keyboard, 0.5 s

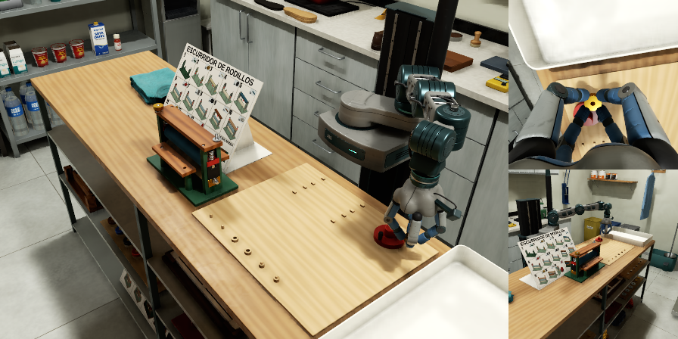R 366 788 875, 0 100 0, -95 0 31, 23, tips 0 -22 156, 21 0 155, 0 20 155, -21 0 156. Base. Camera 875, 0 56 83, 100 0 0

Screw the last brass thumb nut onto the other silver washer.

> a2 r4 q1 x15
